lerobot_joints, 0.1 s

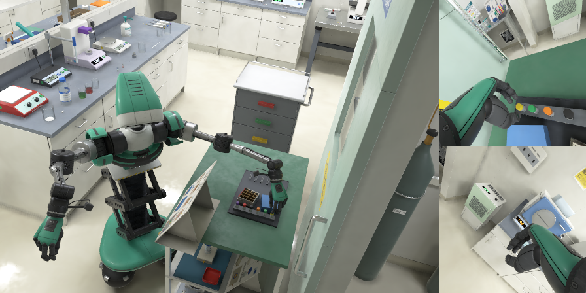R joints 136 46 -113 42 77 -73 31, 665 -554 281, 4 -14 -99, 77 -63 12, 10, tips 15 33 124, 21 57 126, 4 59 126, -10 43 56, -22 41 51. L joints 97 41 -62 32 85 -68 -30, 717 435 81, -1 -1 -100, -96 29 1, 23, tips 15 -27 124, 24 -66 125, 6 -66 125, -10 -40 66, -21 -39 60. Torso joints 177. Base. Camera 1619 -602 1386, -65 48 -58, 54 84 9
{"right_j1.pos": 136.1, "right_j2.pos": 45.7, "right_j3.pos": -113.3, "right_j4.pos": 42.3, "right_j5.pos": 77.0, "right_j6.pos": -73.1, "right_j7.pos": 31.5, "right_grip.pos": 10, "right_thumb_x.pos": 14.9, "right_thumb_y.pos": 33.0, "right_thumb_z.pos": 124.4, "right_index_x.pos": 21.2, "right_index_y.pos": 56.7, "right_index_z.pos": 125.6, "right_middle_x.pos": 4.2, "right_middle_y.pos": 58.5, "right_middle_z.pos": 125.6, "right_ring_x.pos": -10.2, "right_ring_y.pos": 42.8, "right_ring_z.pos": 55.9, "right_little_x.pos": -21.8, "right_little_y.pos": 41.4, "right_little_z.pos": 50.7, "left_j1.pos": 97.3, "left_j2.pos": 40.7, "left_j3.pos": -61.9, "left_j4.pos": 32.3, "left_j5.pos": 85.0, "left_j6.pos": -67.8, "left_j7.pos": -29.8, "left_grip.pos": 24, "left_thumb_x.pos": 14.8, "left_thumb_y.pos": -27.5, "left_thumb_z.pos": 124.3, "left_index_x.pos": 24.0, "left_index_y.pos": -66.2, "left_index_z.pos": 125.4, "left_middle_x.pos": 6.0, "left_middle_y.pos": -65.5, "left_middle_z.pos": 125.0, "left_ring_x.pos": -9.6, "left_ring_y.pos": -40.1, "left_ring_z.pos": 66.1, "left_little_x.pos": -21.0, "left_little_y.pos": -38.8, "left_little_z.pos": 60.0, "t1.pos": 177.0, "forward.pos": 0.0, "left.pos": 0.0, "turn_left.pos": 0.0}

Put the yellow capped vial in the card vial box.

{"right_j1.pos": 136.0, "right_j2.pos": 45.7, "right_j3.pos": -113.2, "right_j4.pos": 42.2, "right_j5.pos": 77.1, "right_j6.pos": -73.1, "right_j7.pos": 31.4, "right_grip.pos": 10, "right_thumb_x.pos": 14.8, "right_thumb_y.pos": 33.1, "right_thumb_z.pos": 124.3, "right_index_x.pos": 21.2, "right_index_y.pos": 56.6, "right_index_z.pos": 125.6, "right_middle_x.pos": 5.0, "right_middle_y.pos": 58.7, "right_middle_z.pos": 125.7, "right_ring_x.pos": -10.5, "right_ring_y.pos": 42.3, "right_ring_z.pos": 55.7, "right_little_x.pos": -21.4, "right_little_y.pos": 41.5, "right_little_z.pos": 50.6, "left_j1.pos": 96.7, "left_j2.pos": 40.6, "left_j3.pos": -61.7, "left_j4.pos": 32.1, "left_j5.pos": 84.9, "left_j6.pos": -66.6, "left_j7.pos": -29.9, "left_grip.pos": 24, "left_thumb_x.pos": 14.9, "left_thumb_y.pos": -27.4, "left_thumb_z.pos": 124.3, "left_index_x.pos": 24.0, "left_index_y.pos": -66.2, "left_index_z.pos": 125.4, "left_middle_x.pos": 6.8, "left_middle_y.pos": -65.4, "left_middle_z.pos": 124.9, "left_ring_x.pos": -9.6, "left_ring_y.pos": -40.1, "left_ring_z.pos": 66.1, "left_little_x.pos": -20.7, "left_little_y.pos": -38.8, "left_little_z.pos": 60.0, "t1.pos": 177.1, "forward.pos": 0.0, "left.pos": 0.0, "turn_left.pos": 0.0}
